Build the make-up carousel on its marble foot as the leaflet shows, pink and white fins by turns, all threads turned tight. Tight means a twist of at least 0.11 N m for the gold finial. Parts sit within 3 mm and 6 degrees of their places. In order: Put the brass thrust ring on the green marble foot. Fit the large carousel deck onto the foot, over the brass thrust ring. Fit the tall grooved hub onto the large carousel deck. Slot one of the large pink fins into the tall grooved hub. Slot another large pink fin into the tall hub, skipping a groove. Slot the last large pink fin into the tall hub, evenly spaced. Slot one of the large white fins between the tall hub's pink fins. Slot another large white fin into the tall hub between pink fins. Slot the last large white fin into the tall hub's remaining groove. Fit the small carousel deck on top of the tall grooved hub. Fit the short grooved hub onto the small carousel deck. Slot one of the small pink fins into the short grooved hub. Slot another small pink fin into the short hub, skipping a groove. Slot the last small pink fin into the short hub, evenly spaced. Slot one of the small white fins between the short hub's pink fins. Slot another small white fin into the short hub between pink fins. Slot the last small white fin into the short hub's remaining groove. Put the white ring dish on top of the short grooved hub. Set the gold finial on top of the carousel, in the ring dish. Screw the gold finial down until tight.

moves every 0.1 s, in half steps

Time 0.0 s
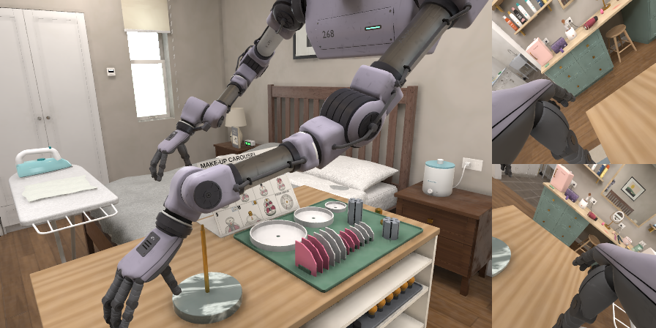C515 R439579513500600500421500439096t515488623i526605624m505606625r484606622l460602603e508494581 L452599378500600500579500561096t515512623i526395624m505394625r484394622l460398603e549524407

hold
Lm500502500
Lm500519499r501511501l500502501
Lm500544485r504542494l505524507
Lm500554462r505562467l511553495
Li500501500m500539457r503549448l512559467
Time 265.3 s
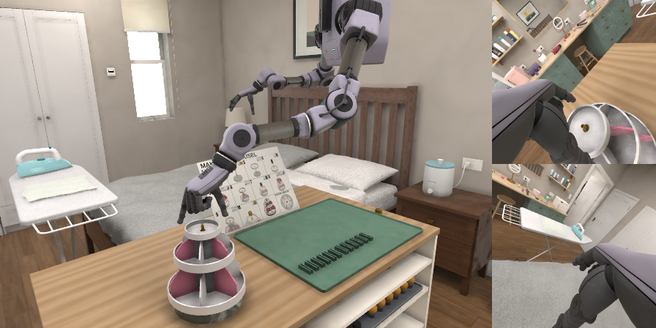C515 R493551697481598498402481507096t515488623i526605624m505606625r484606622l460602603e605511720 L469590449501600496593501538070t515512623i526396625m505457575r489460566l473462559e564530494

hold
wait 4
L510488508t500492502i500503501
L524478518t500488502i499506501
L547488536500504500500t500487501i499509500
L566502553502512499500t500488500i499510500
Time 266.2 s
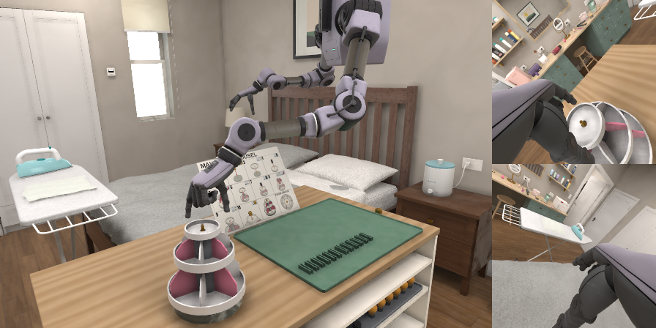C515 R493551697481598498402481507096t515488623i526605624m505606625r484606622l460602603e605511720 L474587452500600495593501537055t515501625i525404626m505457575r489460566l473462559e573532492

L587520570502520499500t500490500i499509500
L597530579502526499500t500490500i499510500
L602540583502530499500t500489500i499510500
L603544585502532499500t500496500i499509500
L602544583504534500500t500498500
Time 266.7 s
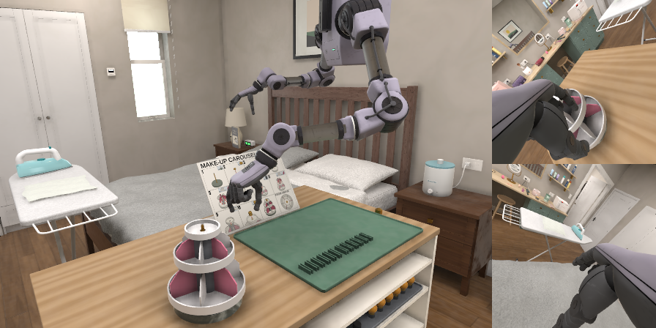C515 R493551697481598498402481507096t515488623i526605624m505606625r484606622l460602603e605511720 L498594472500600495599501515032t515486625i524419626m505457575r489460566l473462559e602533490

L602546583504538500500t500499500i500505500
L604548582504540498500i500504500
L599548582502540499500t500497500
L602548583502540499500t500499500i500504499
L602548583504542498500t500493499i499508498m500500498r500500499l500500499
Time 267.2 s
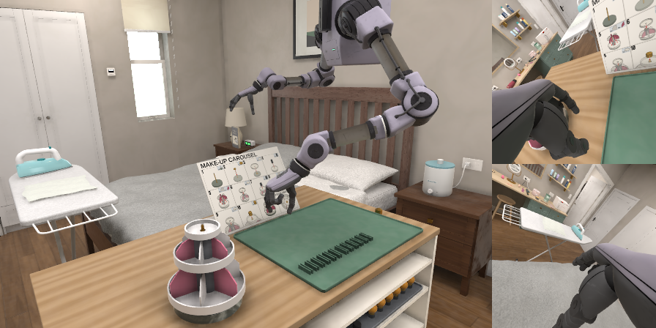C515 R493551697481598498402481507096t515488623i526605624m505606625r484606622l460602603e605511720 L525606494499600497598500481027t515484625i523426626m505457575r489460566l473462559e625530495

L598546580504542498500t500498500i500499500m500499500r500500501l500500501
L602546583503544501500i500497501r500500501
L602544583503542501500m500500501l500500501
L601542581504540498500i500499500
L598542580503540497500
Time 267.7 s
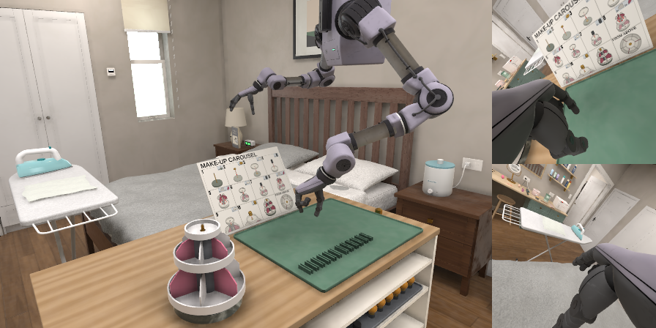C515 R494551697481598498402481507096t515488623i526605624m505606625r484606622l460602603e605511720 L548616513498600498586500450025t515481625i523426626m505456574r489460567l473462560e640527506

L602542583502540499500
L602540583502536499500
L605538586502536499500
L606536588503534497500
L603532585501530497500
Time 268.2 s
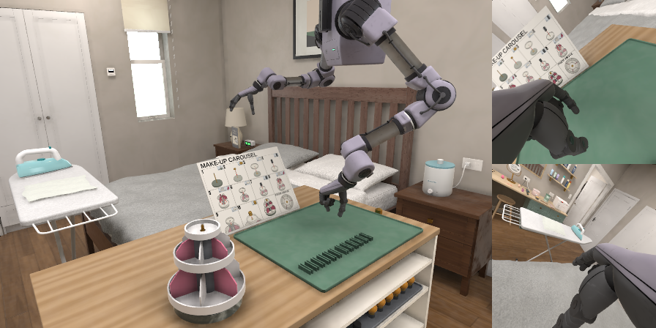C515 R493551697481598498402481507096t515488623i526605624m505606625r484606622l460602603e605511720 L578627537499600499563500422025t515482625i523425626m505456574r489460567l473462560e651525524

L599526582502526499500
L596520581502522499500
L576510564
L550504541
L526502519
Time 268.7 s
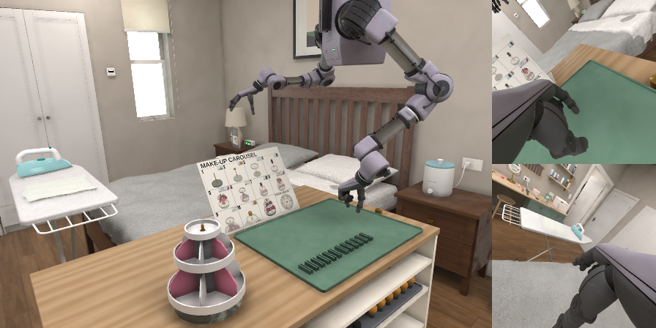C515 R493551697481598498402481507096t515488623i526605624m505606625r484606622l460602603e605511720 L599632555499600500551500414026t515482625i523425626m505456574r489460567l473462560e658519541

hold
L501500502
hold
B499499500
L499500498500502500500 B493495504
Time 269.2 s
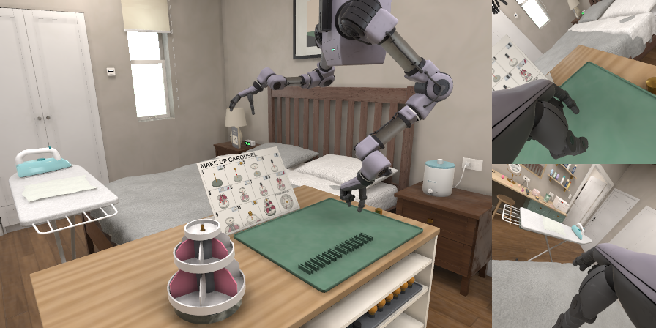C515 R494551697481598498402481507096t515488623i526605624m505606625r484606622l460602603e605511720 L601632556500600500551500414026t515482625i523425626m505456574r489460567l473462560e658519542

B482486511
B469477518
B460470524
B455466527
B455466527
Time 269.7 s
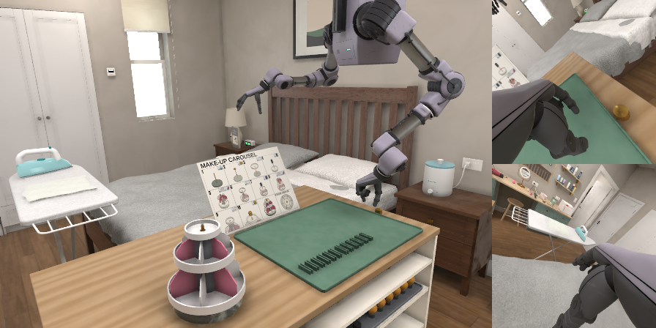C515 R504551703481598497402481499096t515488623i526605624m505606625r484606622l460602603e613511732 L622632570500600500556500417026t515482625i523425626m505456574r489460567l473462560e677519558

B459470524
B467475520
B478484513
hold
hold
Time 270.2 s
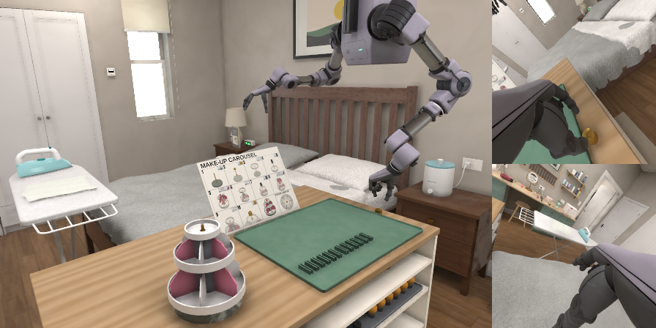C515 R511551707481598496402481494096t515488623i526605624m505606625r484606622l460602603e619511744 L636632580500600500561500420026t515482625i523425626m505456574r489460567l473462560e694519574

hold
hold
hold
hold
L497520497
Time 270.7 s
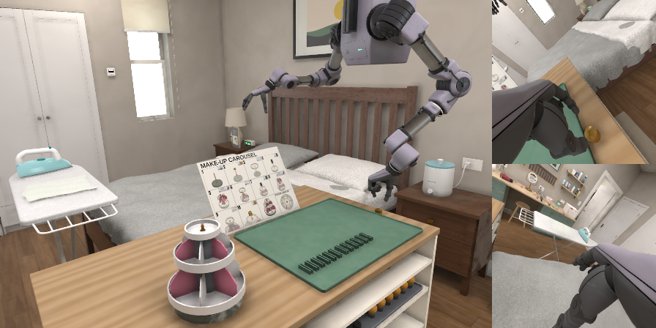C515 R511551706481598496402481494096t515488623i526605624m505606625r484606622l460602603e619511743 L635632580500600500561500420026t515482625i523425626m505456574r489460567l473462560e694519573

L496542495
L496554495
L498550496
L499542498
L499532498
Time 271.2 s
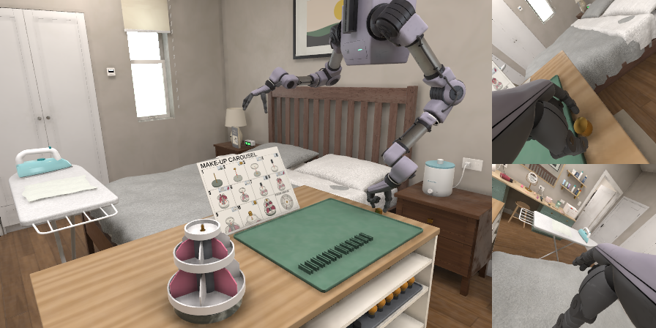C515 R511551706481598496402481494096t515488623i526605624m505606625r484606622l460602603e619511743 L634644579500600500561500420026t515482625i523425626m505456574r489460567l473462560e687527570

L500518500
hold
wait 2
Lt500496500i500504500
Lt500492500i499507500
Lt500490500i499510500
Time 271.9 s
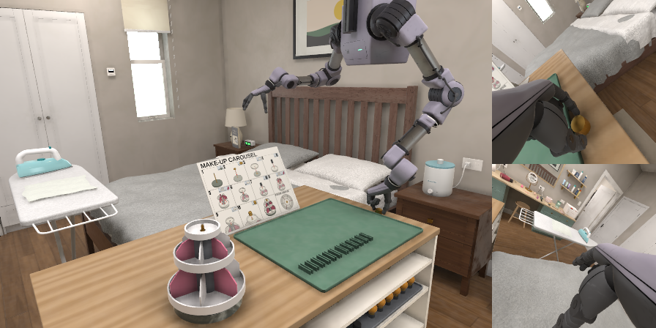C515 R511551706481598496402481494096t515488623i526605624m505606625r484606622l460602603e619511743 L634646579500600500561500420017t515476625i522431626m505456574r489460567l473462560e685528570

Lt500489500i499510500
Lt500496500i499506500
Lt501498499i500504499r500500499l500500499
Lt501494498i499508497m500500497r500500497l500500498
Lt501491497i499509496l500500497
L500492500t501489497i499510497m500500497r500500497
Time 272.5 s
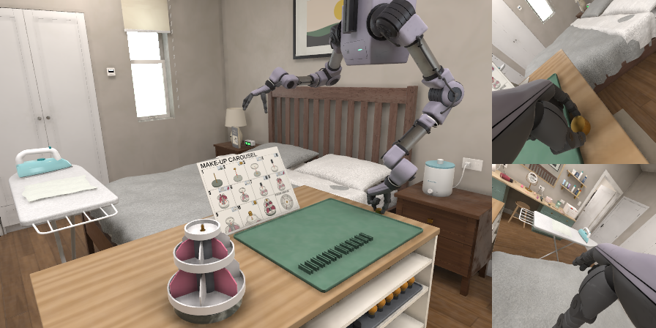C515 R511551706481598496402481494096t515488623i526605624m505606625r484606622l460602603e619511743 L634646579500600500561500420012t514473624i522435625m505456572r489460564l473462557e685528570

L500478500499498498500m500500497r500500497l500500498
L498462501t502490498m500500497r500500497l500500498
L494450501m500500497r500500497l500500498
L480448496501498497500
L464456488503494492500m500500497r500499497l500499498
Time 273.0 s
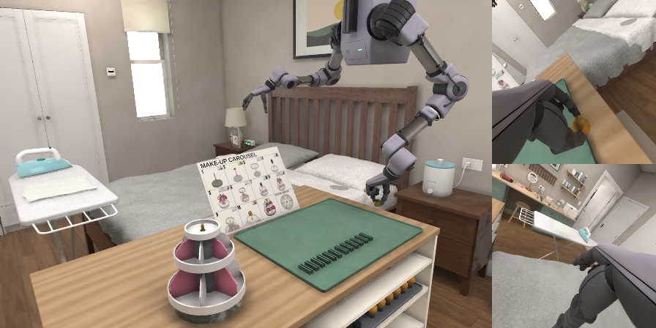C515 R511551706481598496402481494096t515488623i526605624m505606625r484606622l460602603e619511743 L632635578502600500562499422012t514472624i522435626m505456568r489460559l473462555e690523572

L440466475506488484500
L414474456506482475500m500500497r500499498l500499498
L397476437505474467500
L387474426501464460500m500499498r500499499l500499498
L386470423495454456500
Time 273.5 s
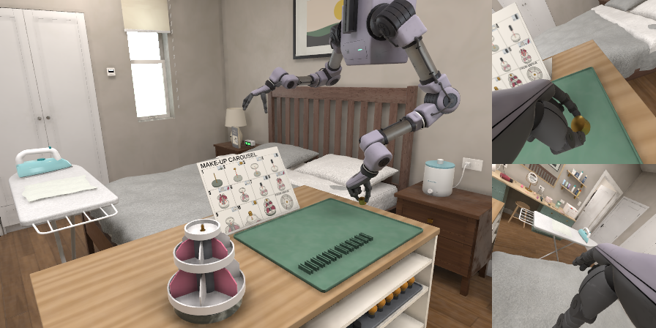C515 R511551706481598496402481494096t515488623i526605624m505606625r484606622l460602603e619511743 L608627564529596507576482438012t515472624i522435626m505456564r488458557l472461552e679533564

L386464423487446453500
L393460426481438454500r500499499l500499499
L398458426474428457500
L402456426468420464500
L412454432463418471500
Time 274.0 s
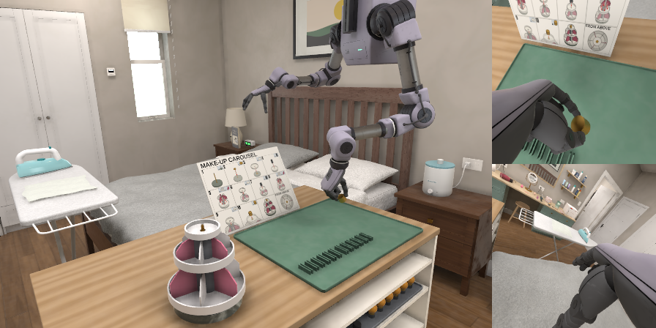C515 R511551706481598496402481494096t515488623i526605624m505606625r484606622l460602603e619511743 L585617547553583516585448490012t515472624i522435626m505455563r488457556l472460551e654545557

L420452435461416478500
L425450437459416488500
L430448438458416495500
L436448441459418501500
L439448444459420508500
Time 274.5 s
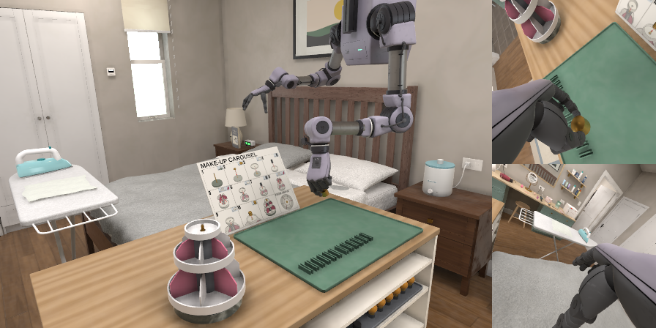C515 R511551706481598496402481494096t515488623i526605624m505606625r484606622l460602603e619511743 L563603529543587526552453571012t515472624i522435626m505455563r488457556l472460551e635548557

L441446443457418513500
L440444441456418518500
L439442438455420523500
L435442435457424526500
L427444432459428530500
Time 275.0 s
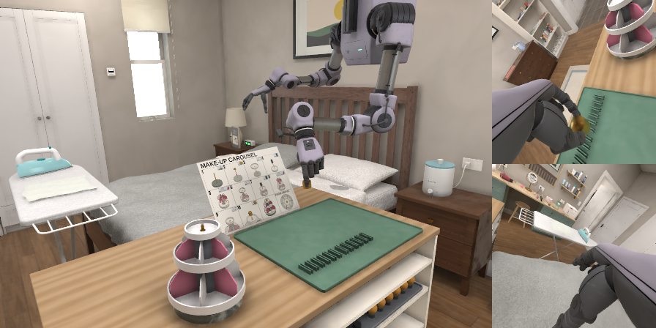C515 R511551706481598496402481494096t515488623i526605624m505606625r484606622l460602603e619511743 L546588512510599510492491599012t515472624i522435626m505455563r488457556l472460551e619547557

L433458440470446525500
L445474452484472514500
L467490471
L485498487
hold
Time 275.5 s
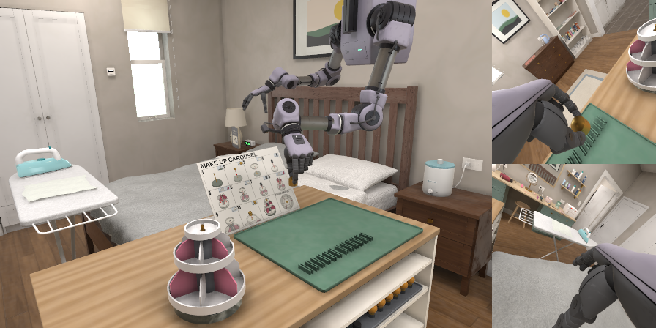C515 R511551706481598496402481494096t515488623i526605624m505606625r484606622l460602603e619511743 L535583503500600500474500597012t515472624i522435626m505455563r488457556l472460551e606544552

hold
hold
B502502499
B507508498
B514516496
B521524494
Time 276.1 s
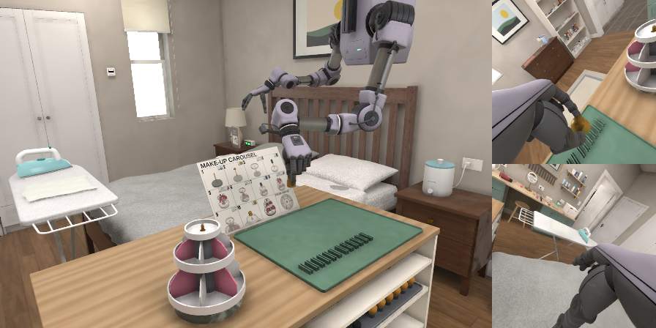C515 R509551704481598496402481495096t515488623i526605624m505606625r484606622l460602603e617511740 L533584500500600500475500597012t515472624i522435626m505455563r488457556l472460551e604545549

B528531491
B534537489
B539543488
B542547487
B545550486
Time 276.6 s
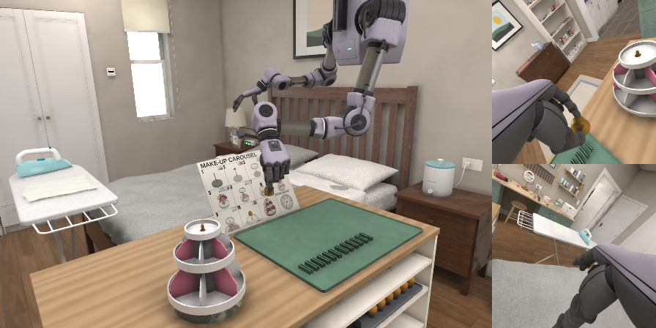C515 R497551686481598497402481499096t515488623i526605624m505606625r484606622l460602603e607511718 L512584482500600500479500598012t515472624i522435626m505455563r488457556l472460551e586545528

B547551485
B548552485
B546550486
B542547487
B538542488
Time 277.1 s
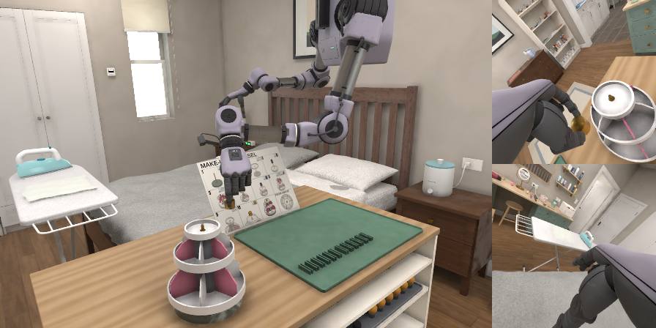C515 R480551664481598498402481504096t515488623i526605624m505606625r484606622l460602603e591511691 L484583460500600500484500599012t515472624i522435626m505455563r488457556l472460551e560545502

B534537490
B528531492
B521523494
B513515495
B506507497
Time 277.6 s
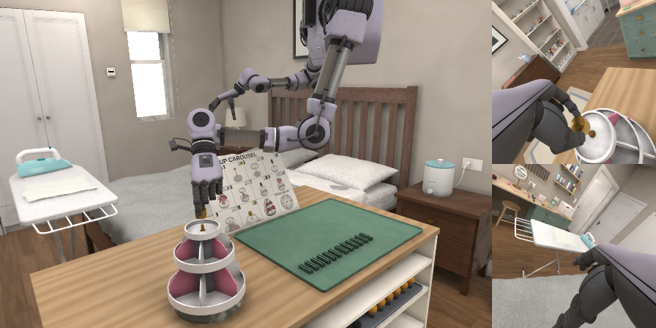C515 R469551652481598498402481507096t515488623i526605624m505606625r484606622l460602603e582511676 L468583447500600500487500599012t515472624i522435626m505455563r488457556l472460551e545545488

hold
hold
hold
hold
hold
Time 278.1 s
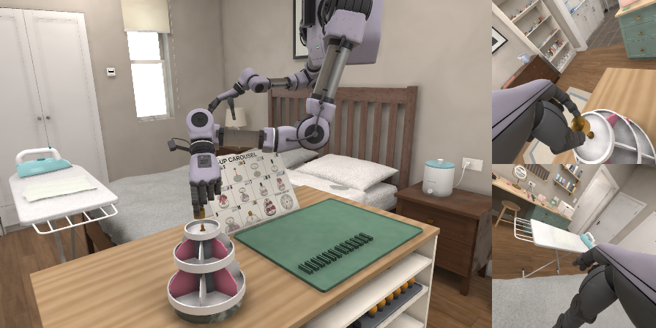C515 R470551652481598498402481507096t515488623i526605624m505606625r484606622l460602603e582511675 L468583448500600500487500599012t515472624i522435626m505455563r488457556l472460551e545545488

L504516505498500501500
L508530507497500503500
L510534507497500503500
L503526503
L500518500
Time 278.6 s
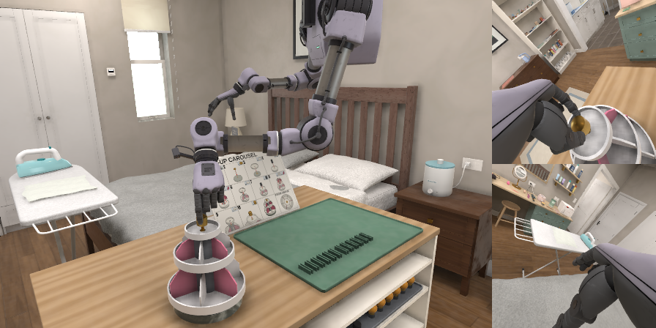C515 R470551652481598498402481507096t515488623i526605624m505606625r484606622l460602603e582511675 L469589449498600499487501599012t515472624i522435626m505455563r488457556l472460551e548545489

L500516500
Lt503491498i499511497m500500499
hold
hold
L499502498501534497500
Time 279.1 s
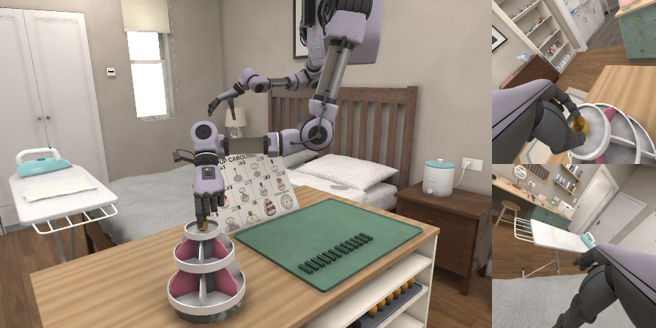C515 R470551652481598498402481507096t515488623i526605624m505606625r484606622l460602603e582511675 L469592449498600499487501599012t515473624i522435626m505455562r488457556l472460551e548545489

L498502496503570497500
L498502496503596497500
L499502498502606499500
L499502498501610502500
L497502499501612502500
